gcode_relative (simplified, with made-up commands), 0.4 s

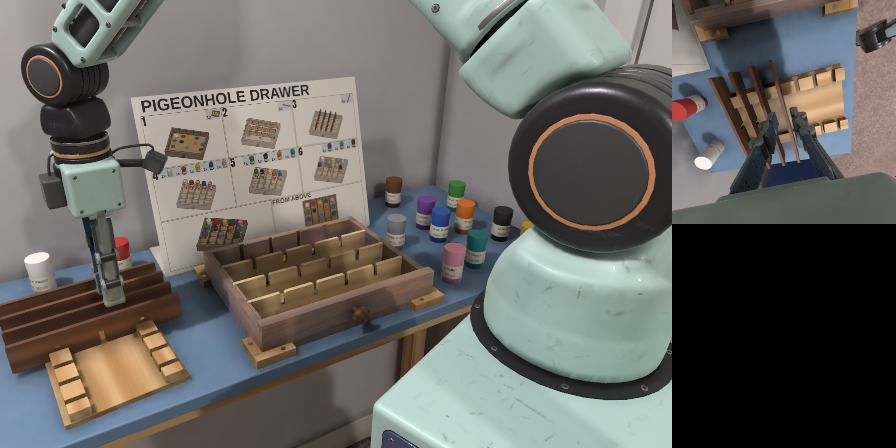R 574 111 96, 0 0 -100, -97 24 0, 24. Camera -44 377 489, 57 -69 -44, -76 -65 2

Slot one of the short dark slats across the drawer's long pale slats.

G91 G1 X-0.3 Y-1.2 Z-34.7
